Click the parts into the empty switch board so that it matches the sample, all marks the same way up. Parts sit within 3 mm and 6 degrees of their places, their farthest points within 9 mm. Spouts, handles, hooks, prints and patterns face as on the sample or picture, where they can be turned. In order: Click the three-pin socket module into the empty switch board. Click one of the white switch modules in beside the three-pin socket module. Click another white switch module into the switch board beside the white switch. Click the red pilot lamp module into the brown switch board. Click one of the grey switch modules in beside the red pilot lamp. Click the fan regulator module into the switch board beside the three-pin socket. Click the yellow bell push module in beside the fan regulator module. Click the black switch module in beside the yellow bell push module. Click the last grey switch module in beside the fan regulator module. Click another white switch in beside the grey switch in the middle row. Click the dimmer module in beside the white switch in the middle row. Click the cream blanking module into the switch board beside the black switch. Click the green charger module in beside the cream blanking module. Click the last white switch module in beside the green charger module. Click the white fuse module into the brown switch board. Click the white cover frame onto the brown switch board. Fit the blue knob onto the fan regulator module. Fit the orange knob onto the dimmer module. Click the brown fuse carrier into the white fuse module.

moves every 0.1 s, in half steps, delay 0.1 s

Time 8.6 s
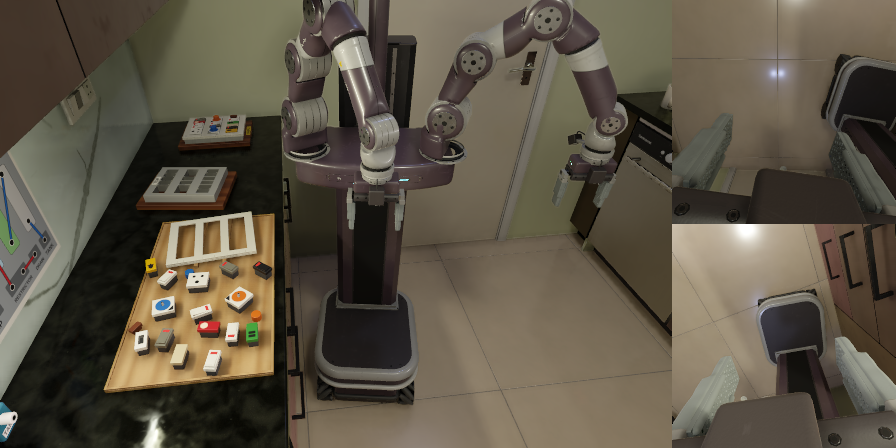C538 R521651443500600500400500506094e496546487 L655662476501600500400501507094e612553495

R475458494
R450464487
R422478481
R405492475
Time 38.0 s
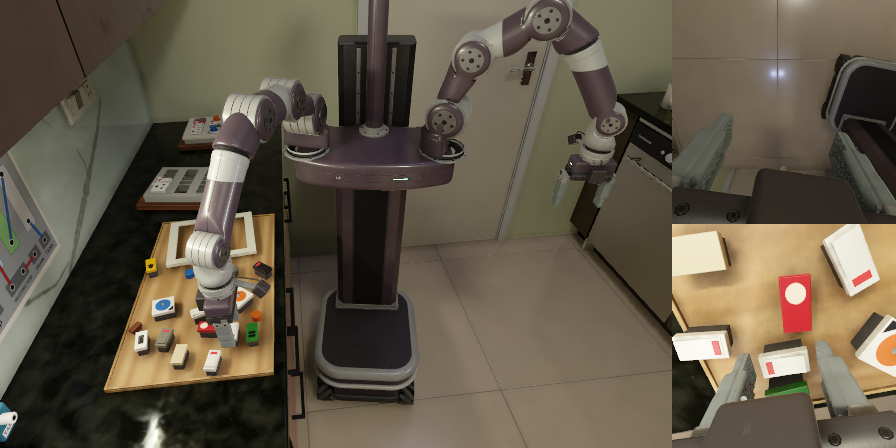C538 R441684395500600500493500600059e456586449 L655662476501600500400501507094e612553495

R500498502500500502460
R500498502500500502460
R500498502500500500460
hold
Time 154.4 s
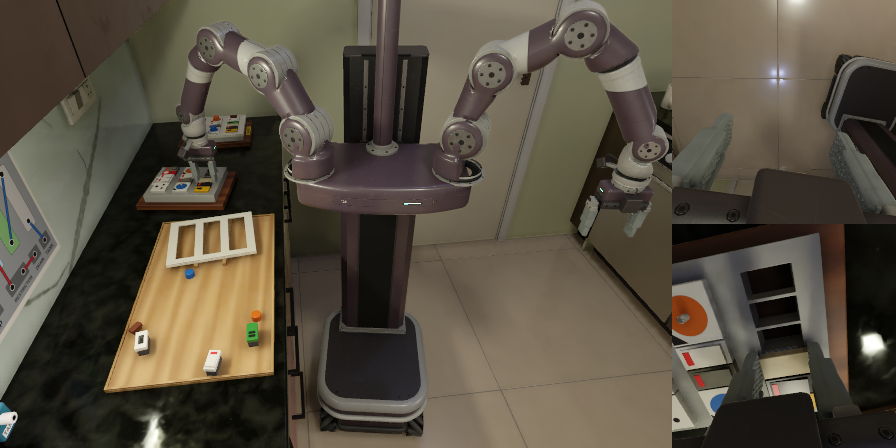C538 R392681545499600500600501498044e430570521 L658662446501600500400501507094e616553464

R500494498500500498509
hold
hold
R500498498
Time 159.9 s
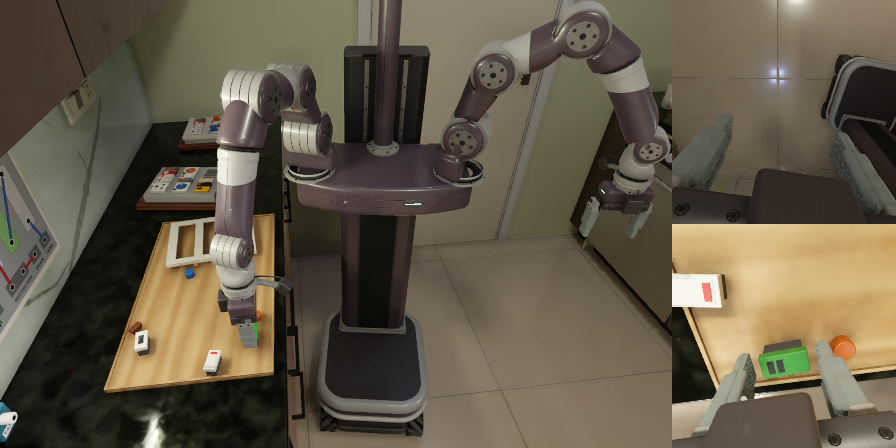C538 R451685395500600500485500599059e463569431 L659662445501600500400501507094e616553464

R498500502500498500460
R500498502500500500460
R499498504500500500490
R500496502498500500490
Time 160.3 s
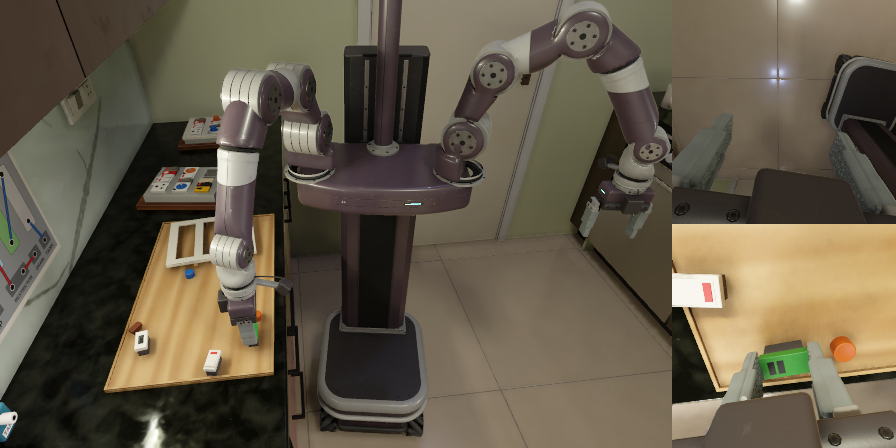C538 R451685395500600500484500599045e463569431 L659662445501600500400501507094e616553464

R500478502498500500490
R497456503
R495434511500502500500
R491422525502504500500
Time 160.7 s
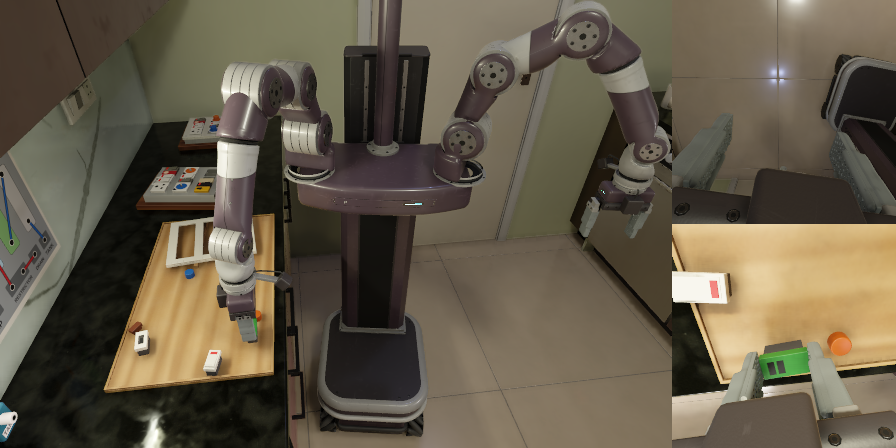C538 R451680395500600499484501599045e463566433 L659662445501600500400501507094e616553464

R479440557502506500500
R469466587502512498500
R464486601500520498500
R461496604502524500500
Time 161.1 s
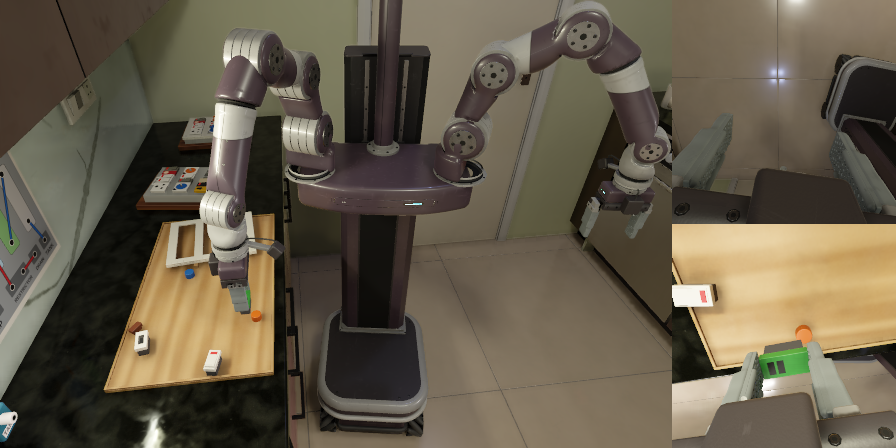C538 R446667409500600499491501600045e462553448 L659662445501600500400501507094e616553464

R460500606502530500500
R462500606502536500500
R463500604502538500500
R463500604502538500500
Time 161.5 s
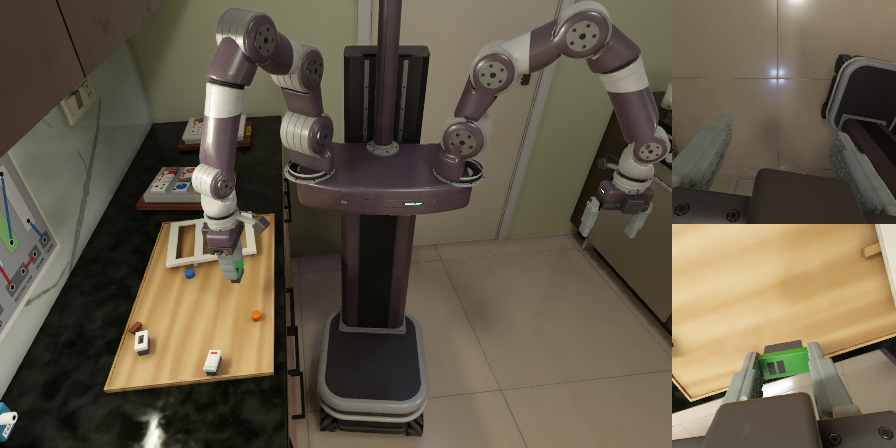C538 R438667431500600499515501599045e458549460 L659662445501600500400501507094e616553464

R461500604504538501500
R461500604504540501500
R463500604502540500500
R463500604502540500500
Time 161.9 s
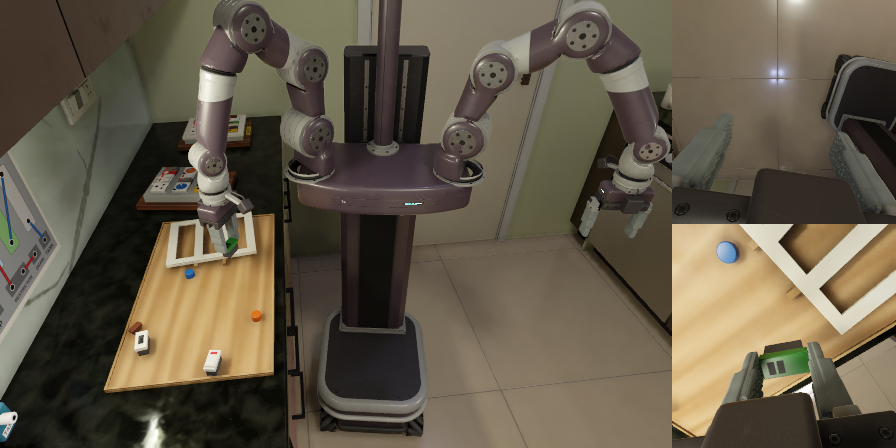C538 R430667450500600499539501592045e455548469 L659662445501600500400501507094e616553464

R461500604504538501500
R463500602504538501500
R463500602502540500500
R461500604502540500500
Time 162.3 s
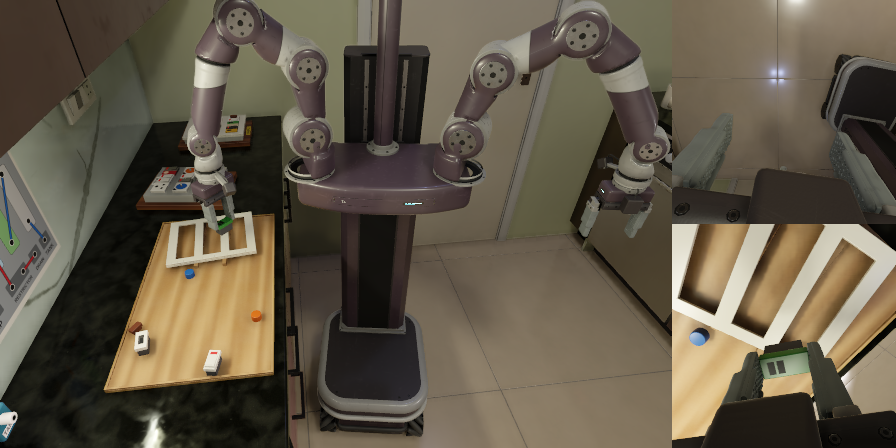C538 R422667473500600499564501577045e451547480 L659662445501600500400501507094e616553464

R461500604504538501500
R461502602504538499500
R461502604504540501500
R461500604504540501500
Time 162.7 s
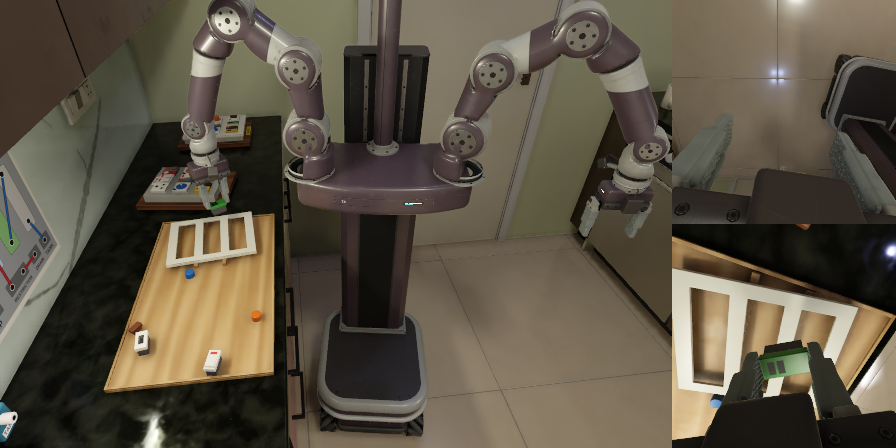C538 R414667495500600499584500555045e446549492 L659662445501600500400501507094e616553464

R461500604502538500500
R461502604502538500500
R461500602502538500500
R463500602502536498500
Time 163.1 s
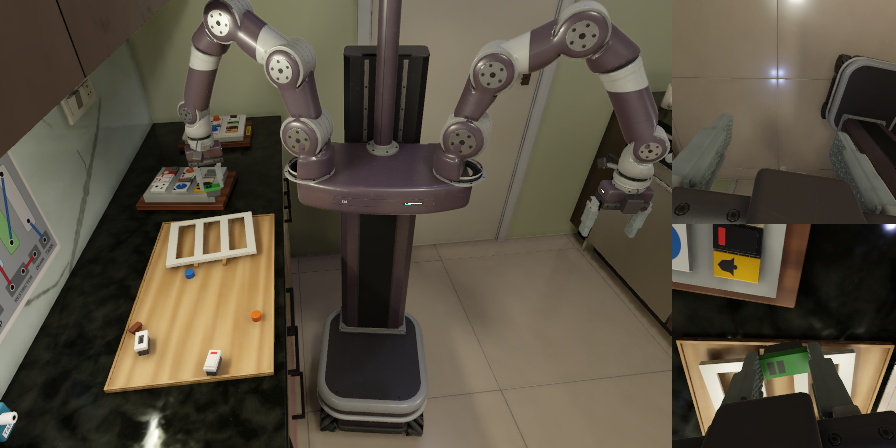C538 R404667520500600499597500525045e440554507 L659662445501600500400501507094e616553464

R461502604504532499500
R461502602504528501500
R465506593502520500500
R471512578502514500500
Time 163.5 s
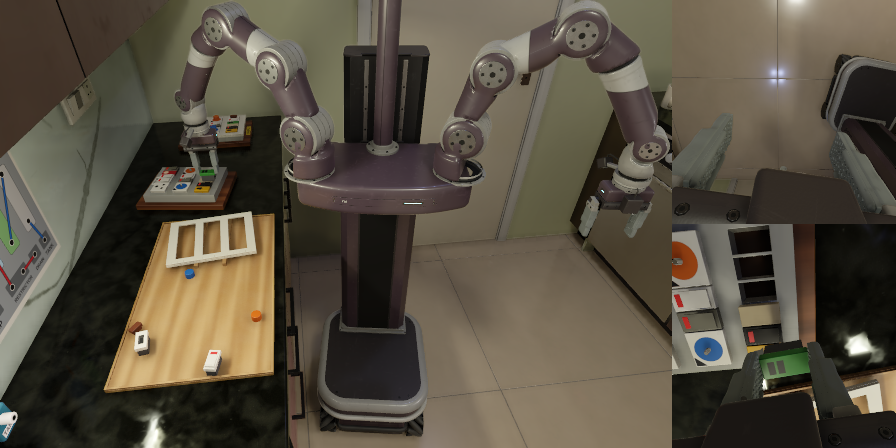C538 R397667539500600499600500505045e436559516 L659662445501600500400501507094e616553464

R481518551502508500500
R490518526
R496512509
hold
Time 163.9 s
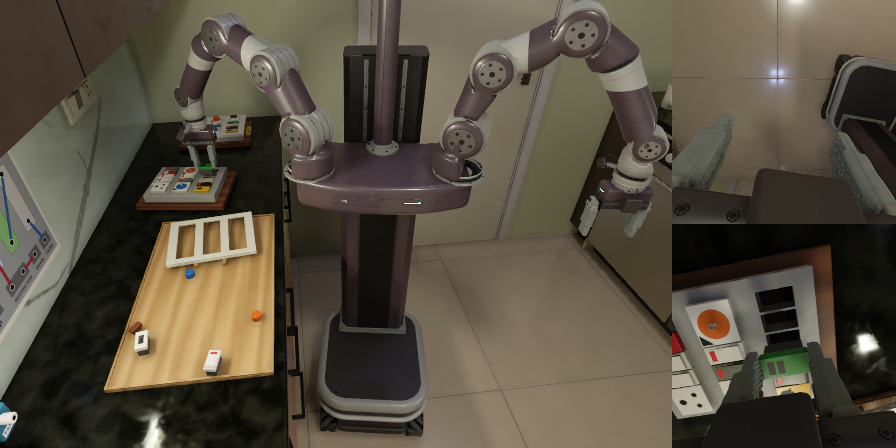C538 R392671552501600499600499498045e433566523 L658662446501600500400501507094e616553464

hold
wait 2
R500500498
R503500497
R503500495
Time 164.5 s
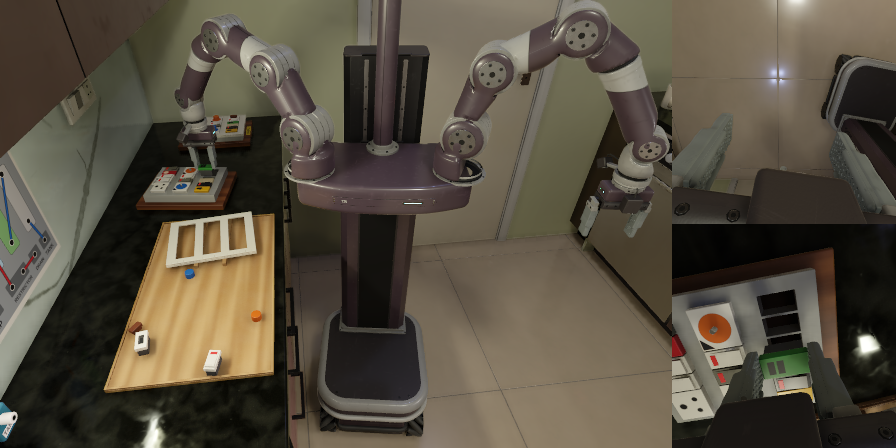C538 R392672552500600500600500498045e433566523 L659662446501600500400501507094e616553464

hold
hold
hold
R500508500500502500500
R500518500
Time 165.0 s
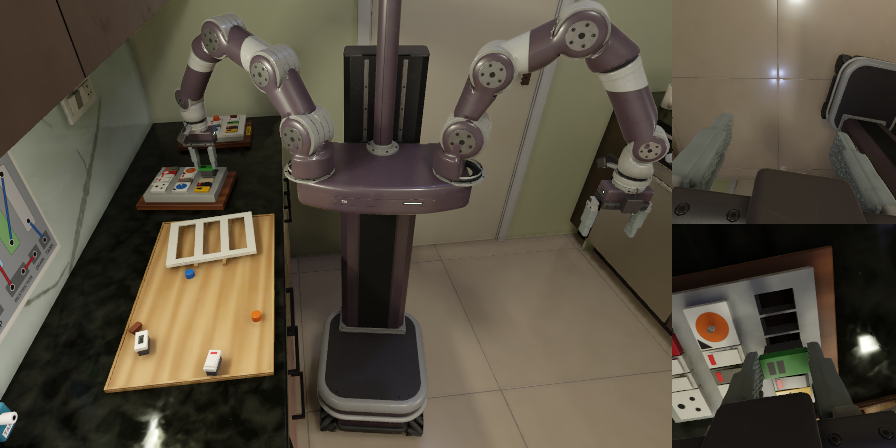C538 R393672551500600500600500498045e433566523 L659662446501600500400501507094e616553464

R500520498
R498518498
R498510498
hold
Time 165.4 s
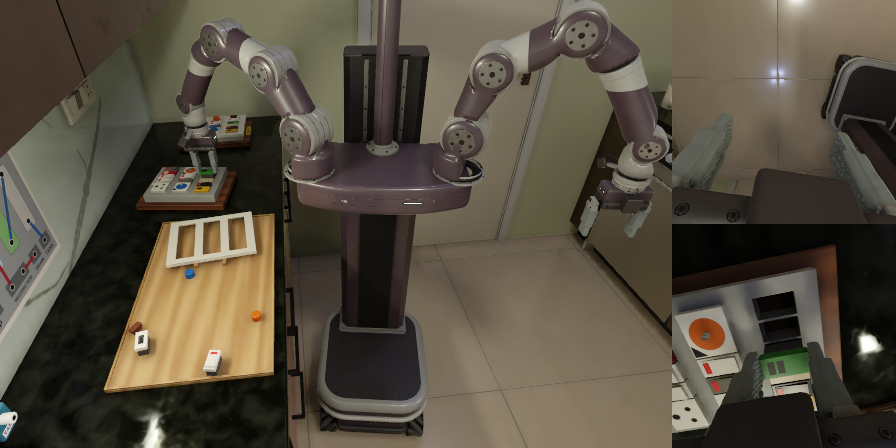C538 R393676552500600500600500497045e431569524 L659662446501600500400501507094e616553464

hold
R500508498
R500518498
R500526498
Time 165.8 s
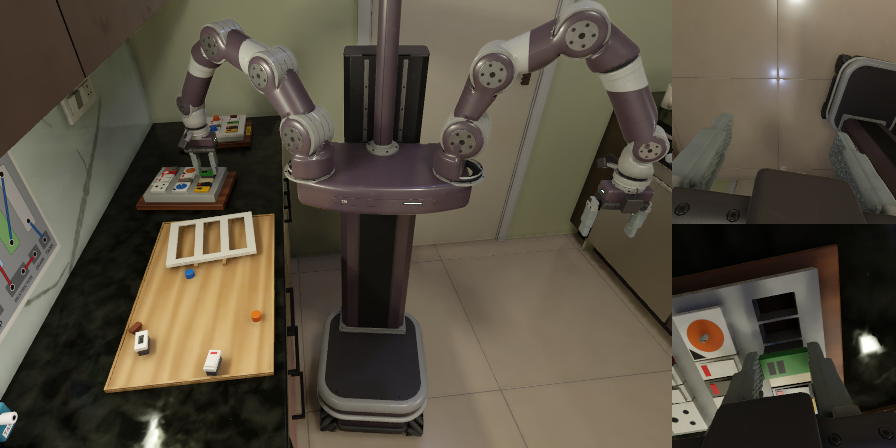C538 R393677552500600500600500497045e431570524 L659662445501600500400501507094e616553464

R500530498
R500530498
R500534498
R500526498500500500500
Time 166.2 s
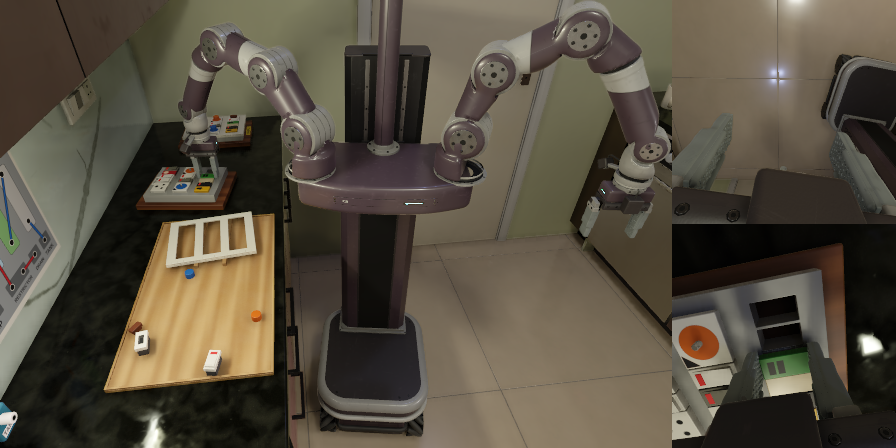C538 R393681552500600500600500497045e430572525 L659662445500600500400500507094e616553464

R500524498
R500510498
R500496498
R500494498
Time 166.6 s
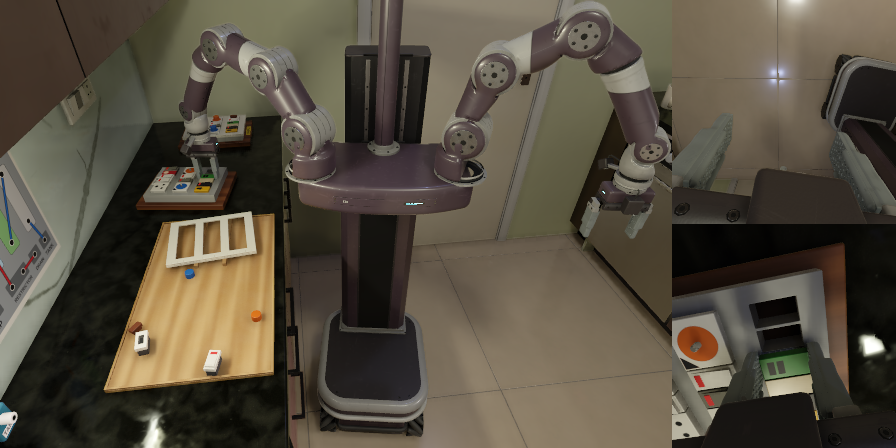C538 R393681552499600500600501497044e430572525 L659662445501600500400501507094e616553464

hold
hold
R500494498500500498510
R500494498500500498509
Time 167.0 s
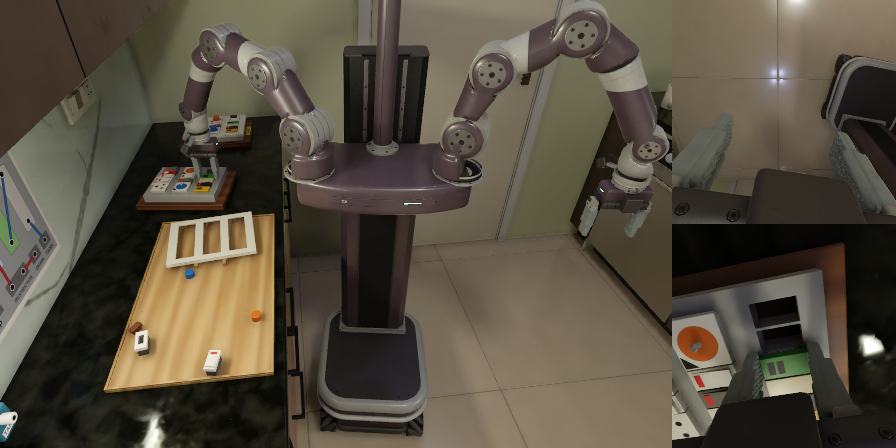C538 R393681552499600500600501497044e430572525 L658662446501600500400501507094e616553464

hold
hold
R500496498
R501480494
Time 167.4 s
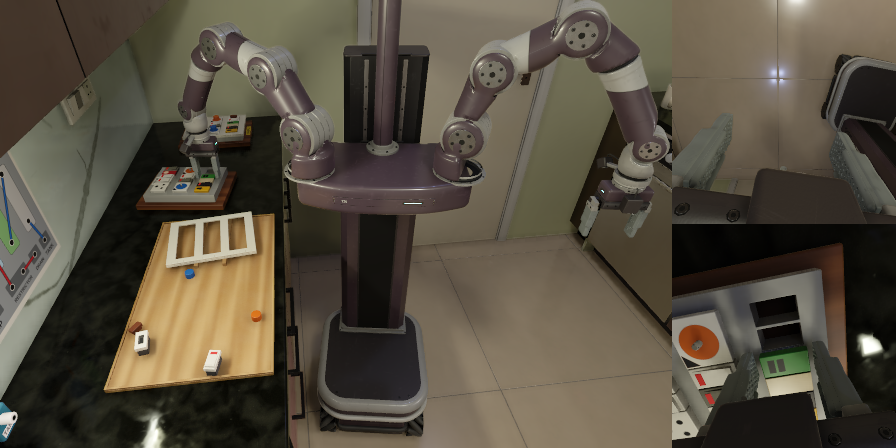C538 R393680552500600500600500497053e430571525 L659662446501600500400501507094e616553464

R505464485500500500506
R513466450500496500500
R521480413500492500500
R525490395500488500500
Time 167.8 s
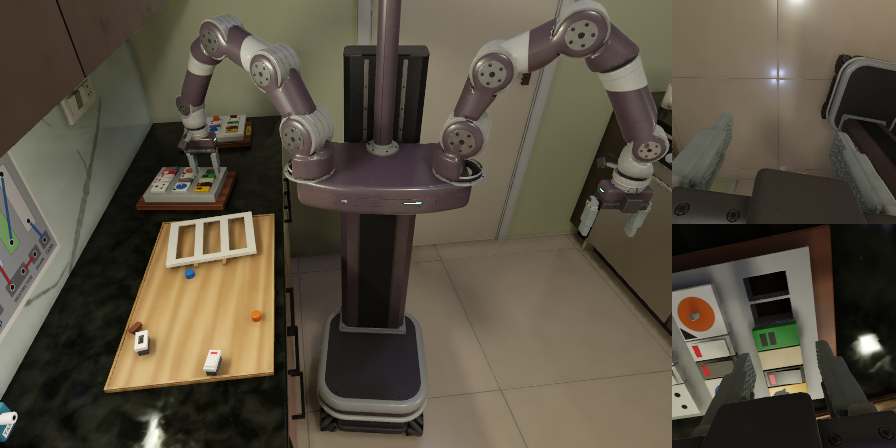C538 R394674544500600500600500499059e432566521 L659662446501600500400501507094e616553464

R526496391500484500500
R528498391498478500500
R528500393498474500500
R526500393498470500500
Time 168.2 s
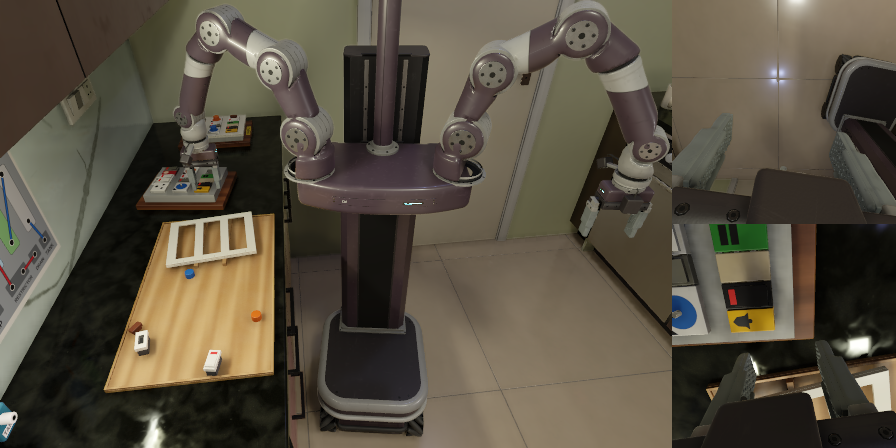C538 R400673521500600501599500513059e435559508 L659662445501600500400501507094e616553464

R526500391498468500500
R526498391498468500500
R526498393498468500500
R527500393498468500500
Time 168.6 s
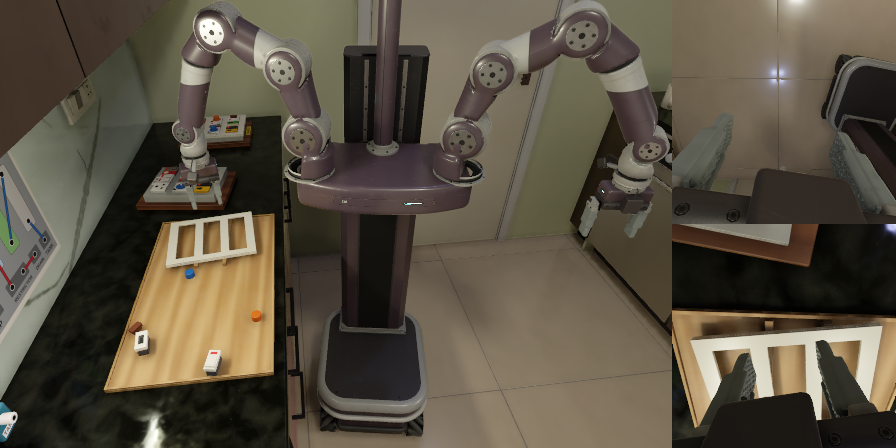C538 R406673495499600501592500539059e438554492 L659662445501600500400501507094e616553464

R528500391498466500500
R526500393498466498500
R524500393498468500500
R524500393496468499500
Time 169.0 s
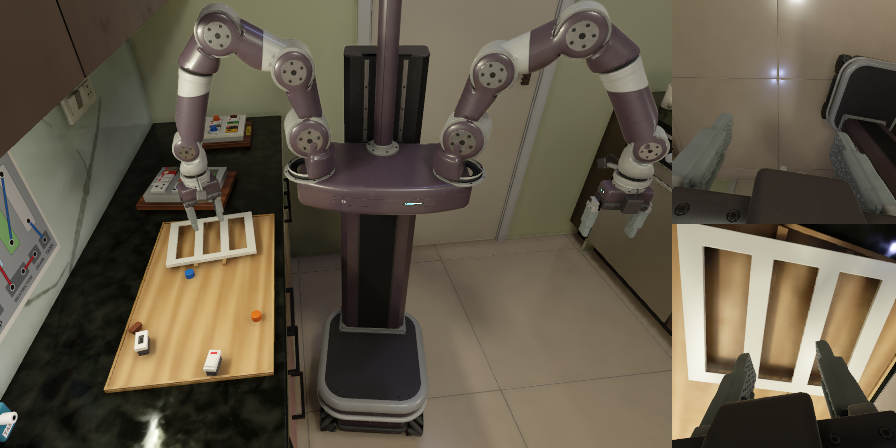C538 R412673472500600501580500560059e441553478 L659662445501600500400501507094e616553464

R526500393496466499500
R526500391498466500500
R524500391498468500500
R526500393498468500500
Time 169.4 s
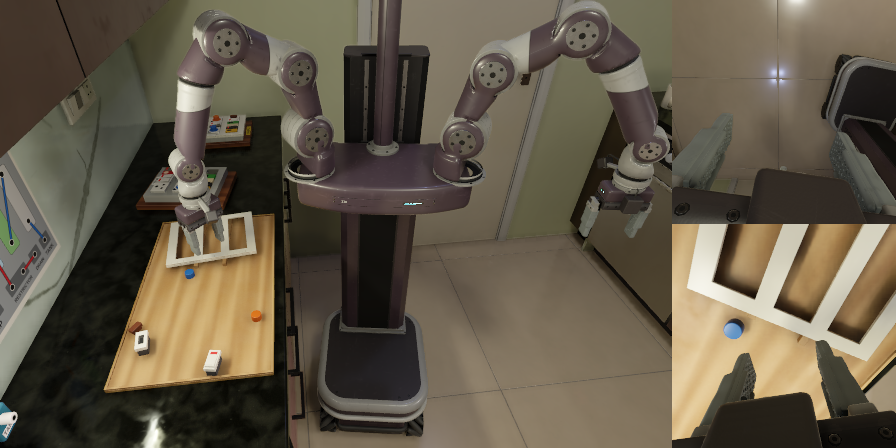C538 R417673451499600501565500576059e444554468 L659662445501600500400501507094e616553464

R526500393496466499500
R526500393497466497500
R524500391498468498500
R524500391498468500500
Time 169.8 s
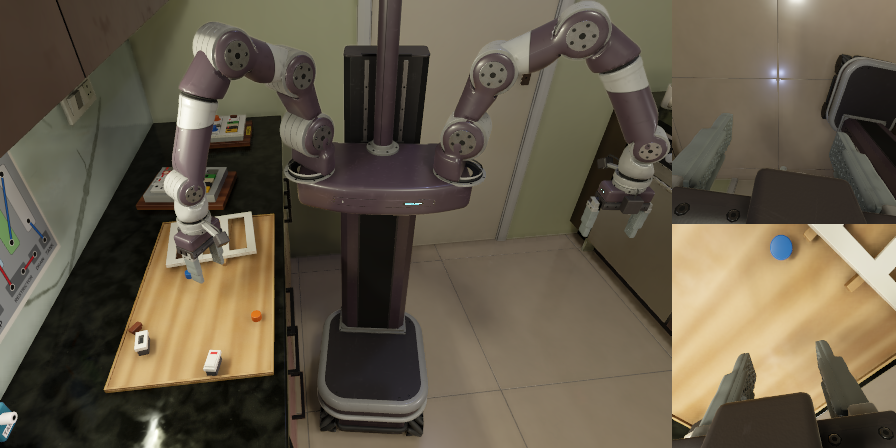C538 R423673428500600501545499589059e448556455 L659662445501600500400501507094e616553464

R524500391498468500500
R526500393498468500500
R526500393496470499500
R524500393496474499500
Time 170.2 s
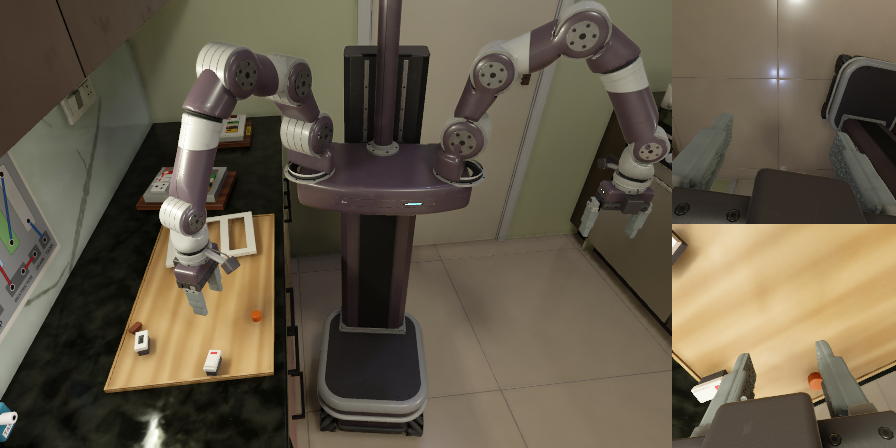C538 R430673402500600501520499598059e452563440 L659662445501600500400501507094e616553464

R523502395498478500500
R521506402498482500500
R518512416498488500500
R512516445498494500500
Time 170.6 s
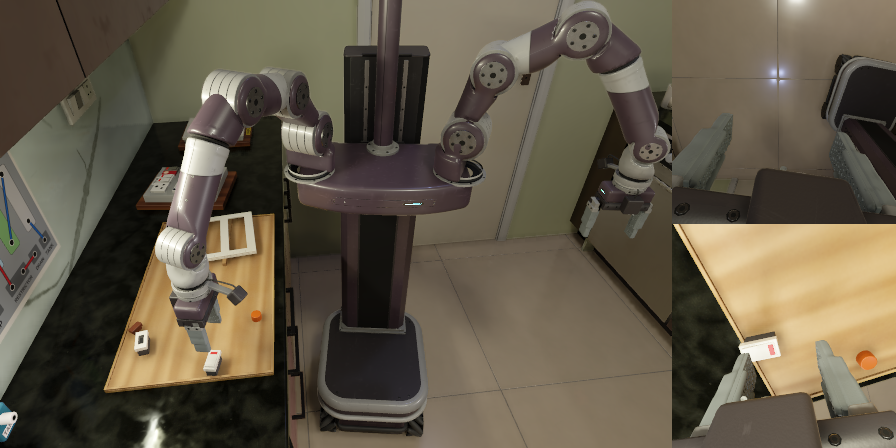C538 R434674383500600501508499600059e455570431 L659662445501600500400501507094e616553464

R506518473
R502510490
R500504498
hold
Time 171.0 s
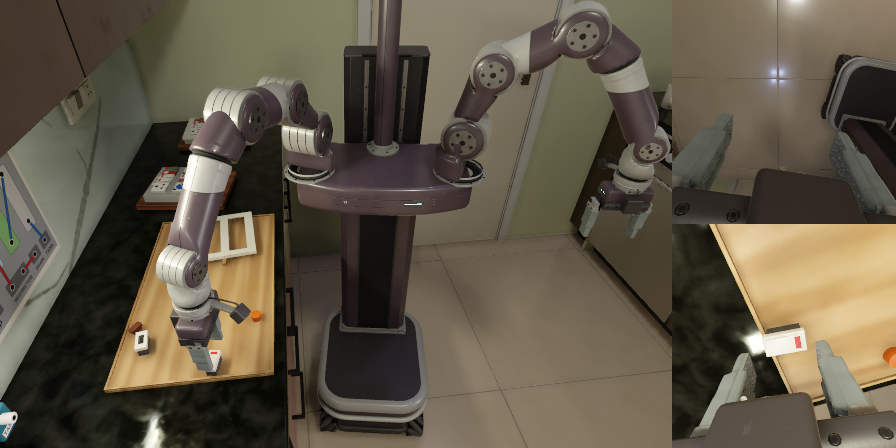C538 R436677377500600501506499600059e456575426 L659662445501600500400501507094e616553464

hold
hold
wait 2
R499498506
hold
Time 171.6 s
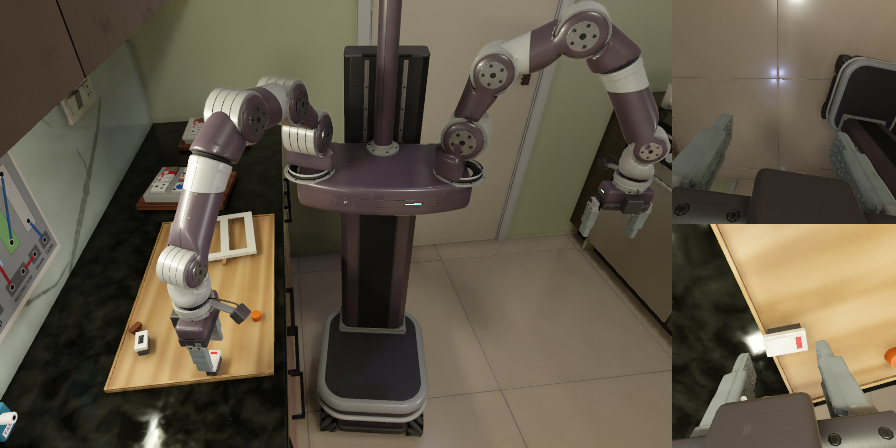C538 R436677377500600500506500600059e456575426 L659662445501600500400501507094e616553464

hold
R498498502
hold
hold
R502508502
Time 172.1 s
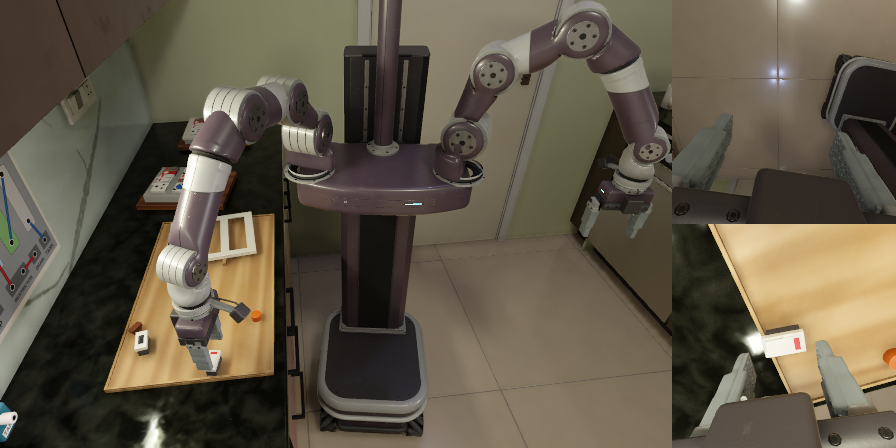C538 R435677377500600500506500600059e456575426 L659662445501600500400501507094e616553464

R502522502
R502528502
R500528502
R500518502
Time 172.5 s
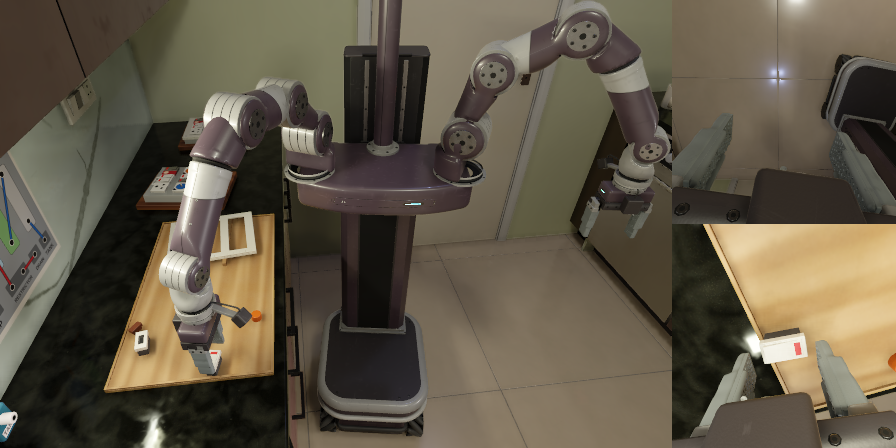C538 R436681377500600500506500600059e455578425 L659662445501600500400501507094e616553464

R499508504
hold
R500500502
R500500502500498500460
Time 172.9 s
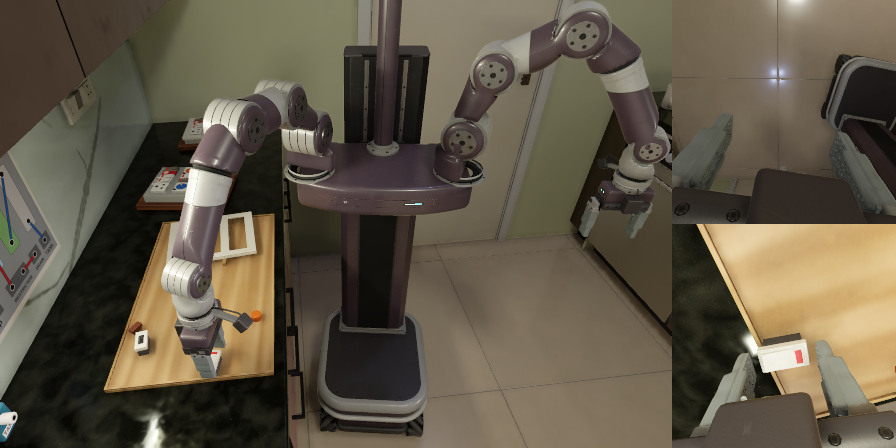C538 R436684377500600500506500600059e455580424 L659662445501600500400501507094e616553464

R500498502500498500460
R500498502498500500460
R500498502498500500490
R500496502500500500490
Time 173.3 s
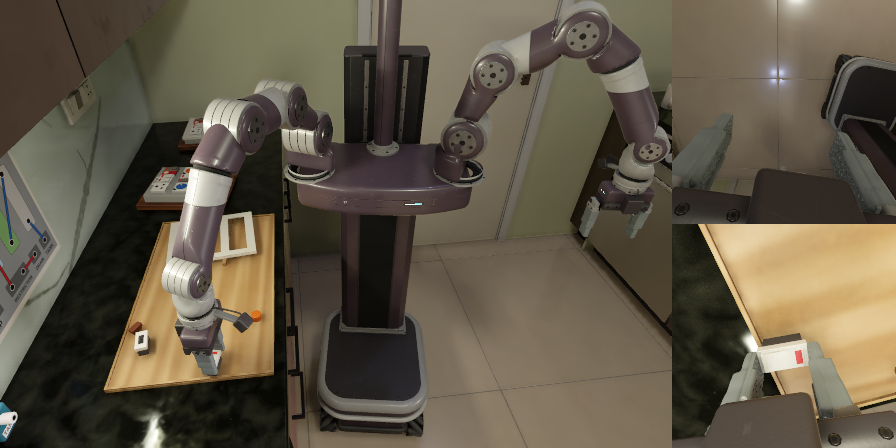C538 R436684377500600500505500600045e455580424 L659662445501600500400501507094e616553464

R500480502500500500490
R500458502
R497434514
R494420529
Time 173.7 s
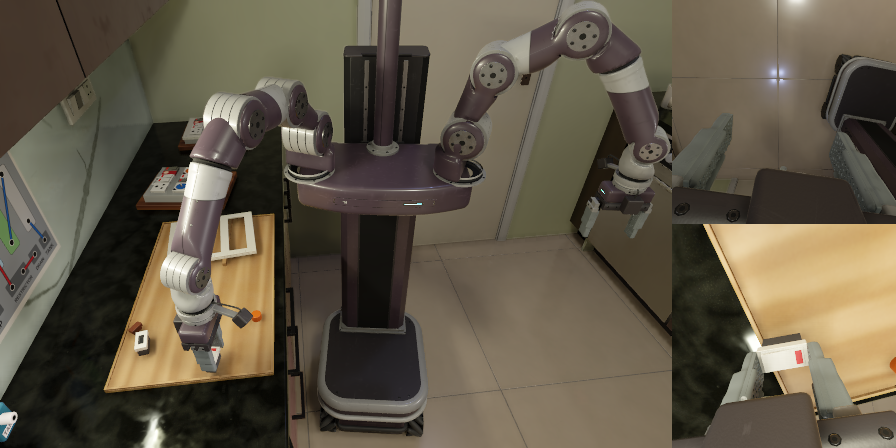C538 R436680377500600499505501600044e455576426 L659662445501600500400501507094e616553464

R485438560502494498500
R478466591502490498500
R474486607502486498500
R474496611502480500500
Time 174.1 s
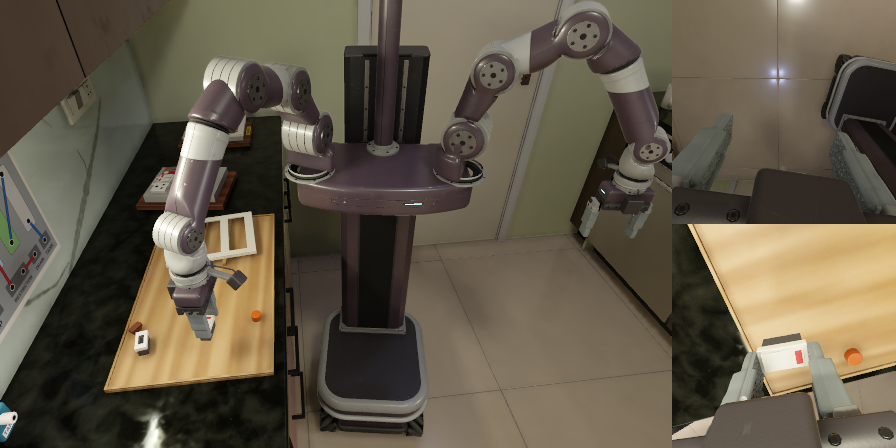C538 R432667392500600499500501600044e455561439 L659662445501600500400501507094e616553464

R474500611502476500500
R476498611502472500500
R475498613502468500500
R473500613502466498500
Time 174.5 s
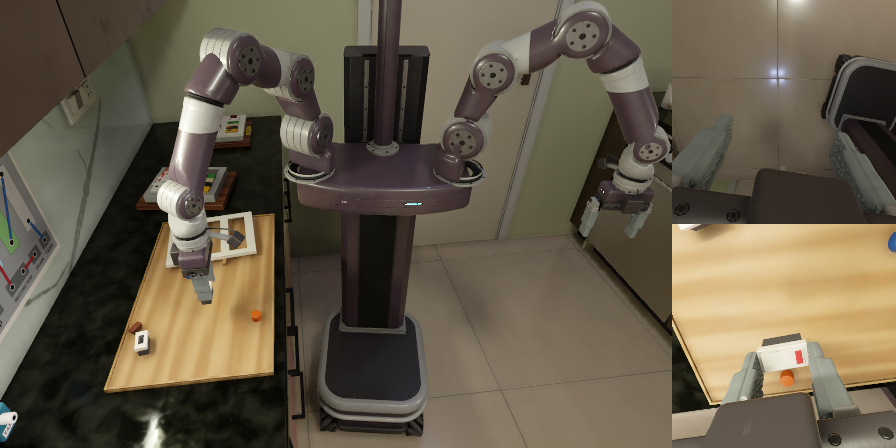C538 R427667416500600499481501598044e452555452 L659662445501600500400501507094e616553464

R474500611502466498500
R474500611502468500500
R476500611502468500500
R476498611502466500500
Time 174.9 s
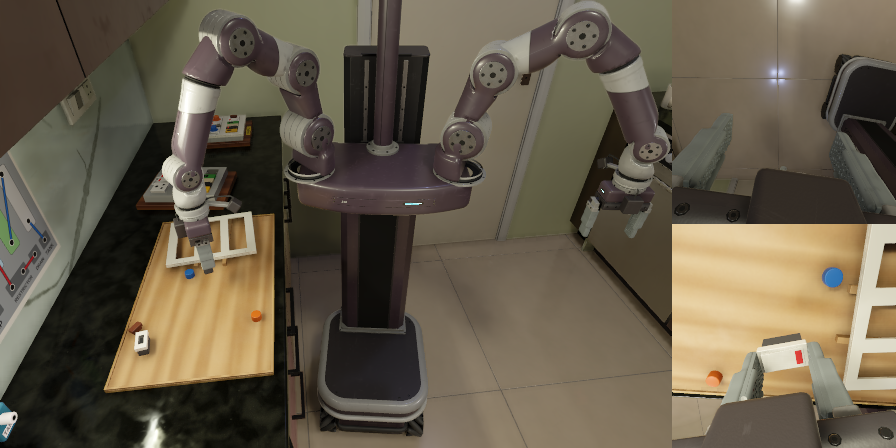C538 R421667437500600499460501592044e450552462 L659662445501600500400501507094e616553464

R474500611502466500500
R474500611502466500500
R474500611502468500500
R474500609502468500500
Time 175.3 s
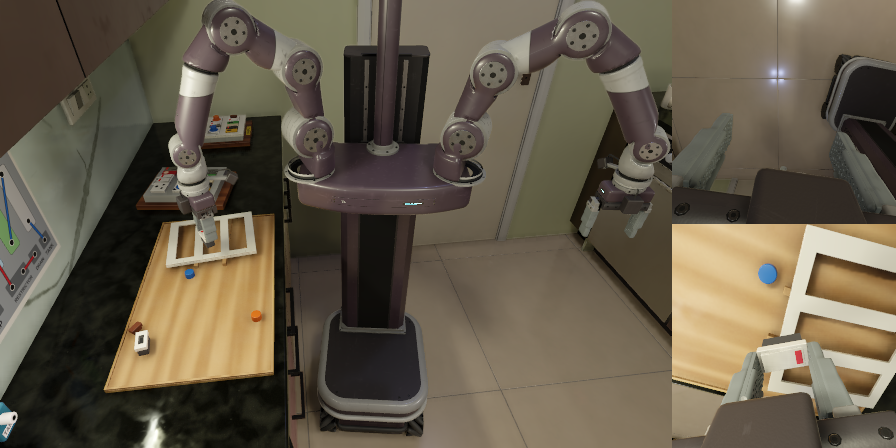C538 R416667461500600499438501579044e447550474 L659662445501600500400501507094e616553464

R474500609502466500500
R474500609502466500500
R474500611504468501500
R472500610504468501500
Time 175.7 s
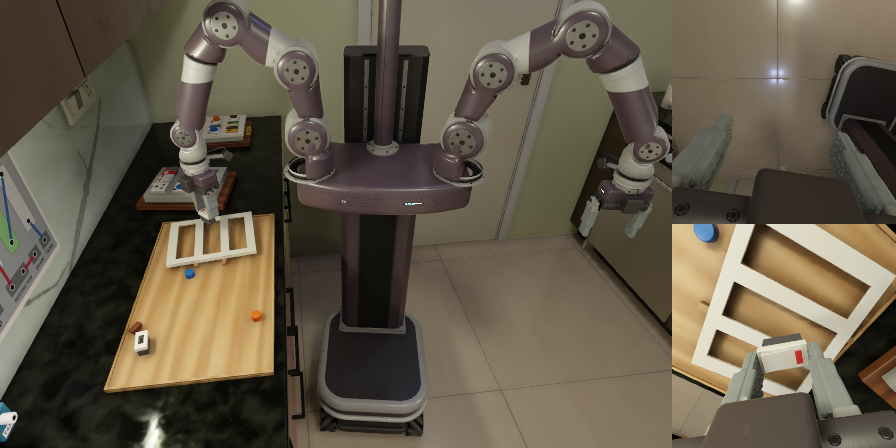C538 R410667484500600498421501561044e444550487 L659662445501600500400501507094e616553464

R474500611502466500500
R474500611502466500500
R472500610502466500500
R474500609502466500500
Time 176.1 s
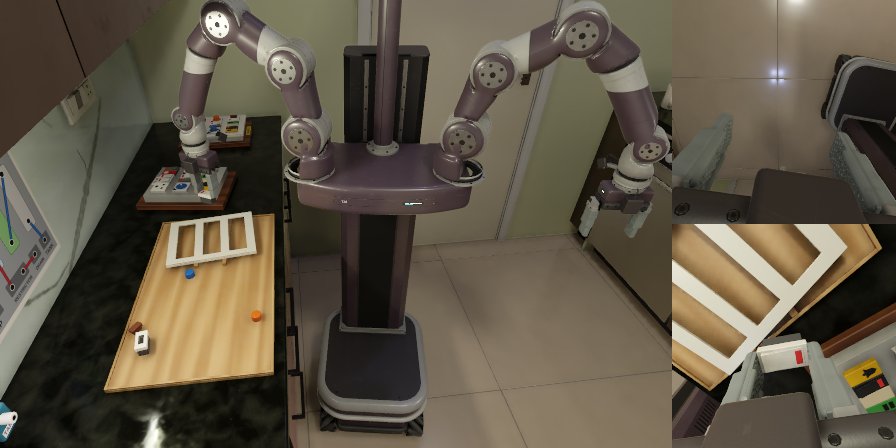C538 R404667508500600499408501540044e441552499 L659662445501600500400501507094e616553464

R474500609502468500500
R472500610504470501500
R472500610504474501500
R474502609502478500500
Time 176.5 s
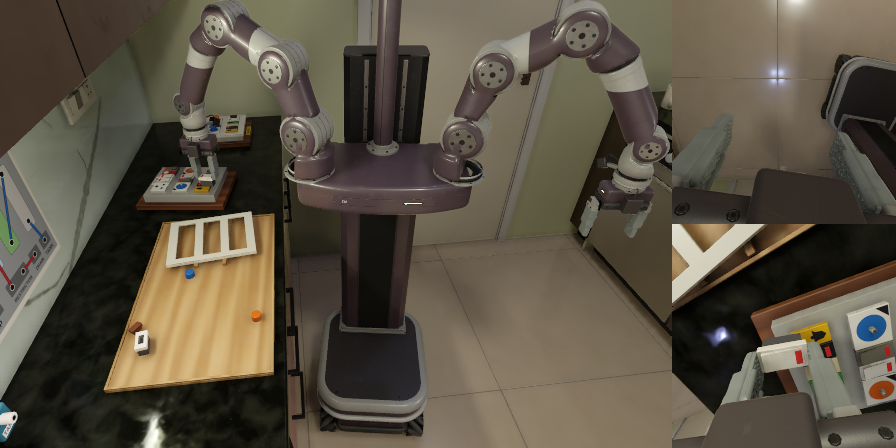C538 R399667532500600499401501517044e437557512 L659662445501600500400501507094e616553464

R476506601502484500500
R478510589502488500500
R485514560
R493518531
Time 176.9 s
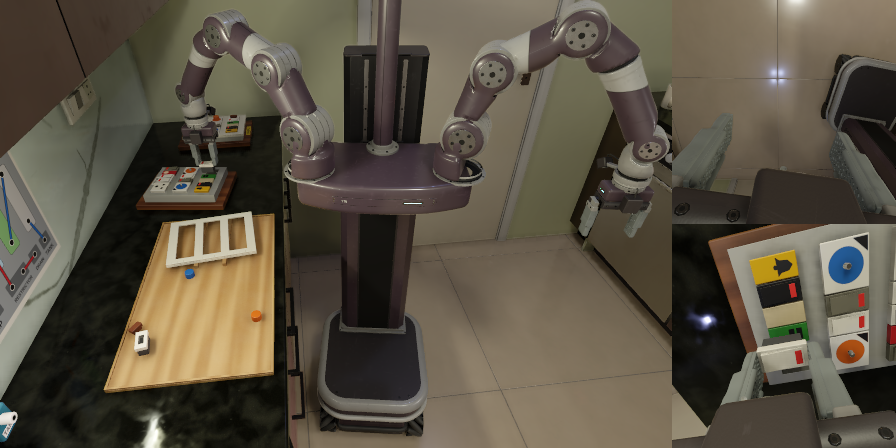C538 R394668554501600499400501504044e434565523 L659662446501600500400501507094e616553464

R497512512502498502500
R498506502
hold
hold
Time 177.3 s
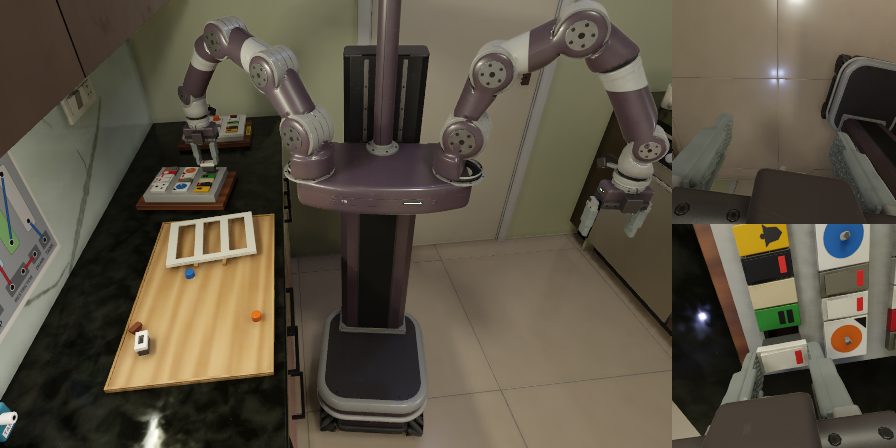C538 R392671558500600500400500502044e433568526 L659662446501600500400501507094e616553464

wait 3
R501498496
R501498494
hold
hold
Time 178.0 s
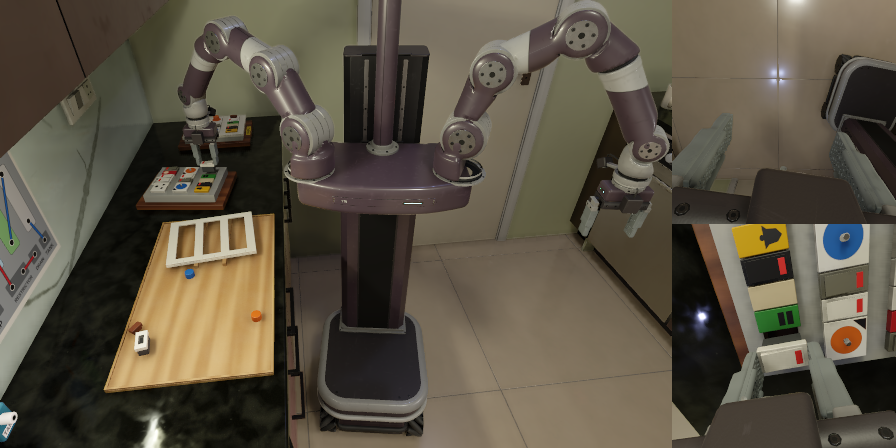C538 R392671558500600500400500502044e433568526 L659662446501600500400501507094e616553464

hold
R502508498
R503518497
R502520498
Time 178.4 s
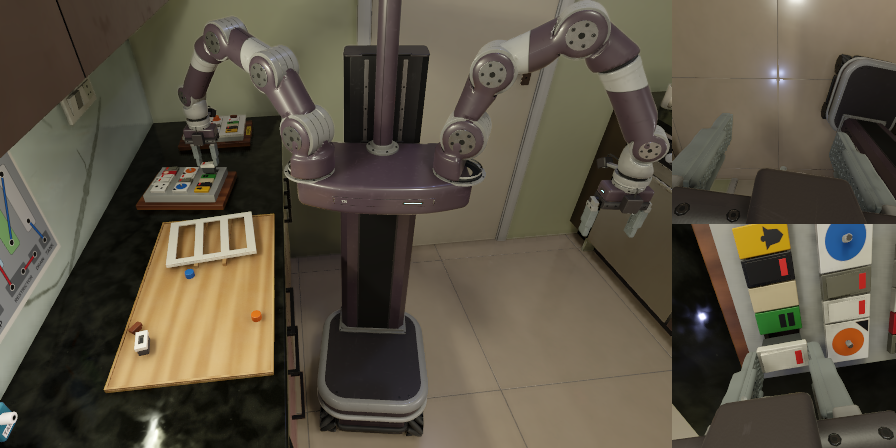C538 R393674558500600500400500502044e433569527 L659662446501600500400501507094e616553464

R500518498
R500510498
hold
hold
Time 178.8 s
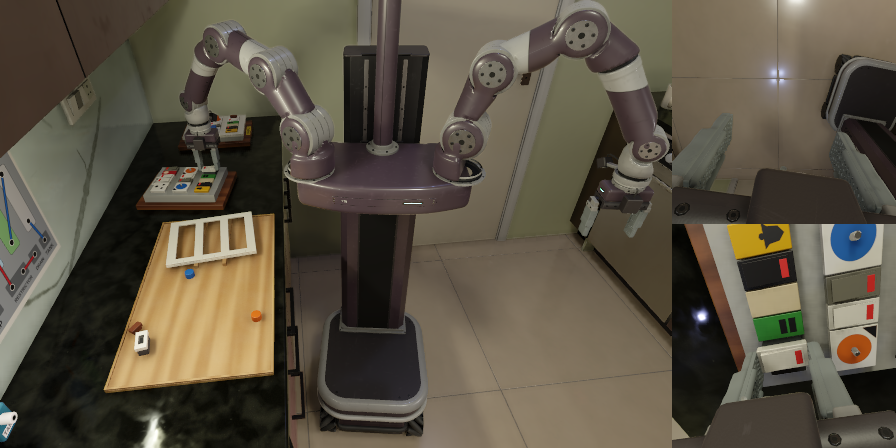C538 R393676558500600500400500502044e432571527 L659662446501600500400501507094e616553464

R500508498
R500520498
R500526498
R500532498
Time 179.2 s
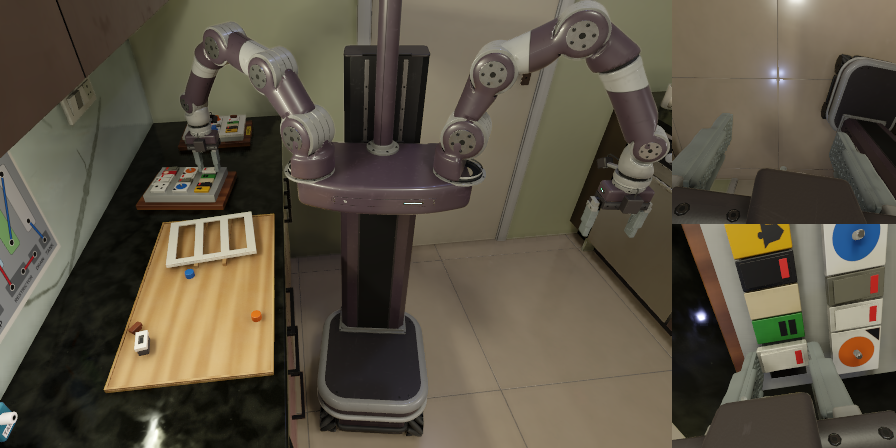C538 R393679558500600500400500502044e431573528 L659662445501600500400501507094e616553464

R500530498
R501536496
hold
hold
